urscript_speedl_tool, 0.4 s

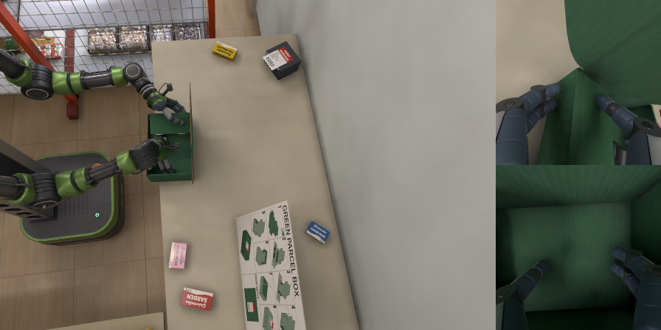R -200 1282 448, 27 96 0, 11 -3 -99, 87, tips 0 -50 146, 12 55 146, -12 54 146. L -161 1237 604, 75 58 -31, 7 -54 -84, 51, tips 0 34 144, 12 -32 146, -12 -35 146. Base. Camera 2103, 8 95 32, 100 -8 0

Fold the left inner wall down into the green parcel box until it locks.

speedl(in_tool([0.000, 0.000, 0.000, 0.00, 0.00, 0.00]), a=5) # right
rq_move(68) # right
set_thumb([0.000, 0.000, 0.000]) # right
set_index([0.000, 0.000, 0.000]) # right
set_middle([0.000, 0.000, 0.000]) # right
speedl(in_tool([-0.008, -0.011, 0.013, 0.23, 0.05, 0.25]), a=5) # left
rq_move(192) # left
set_thumb([0.000, -0.010, 0.000]) # left
set_index([0.000, 0.008, 0.000]) # left
set_middle([0.000, 0.005, 0.000]) # left
set_base([0.000, 0.000, 0.000])
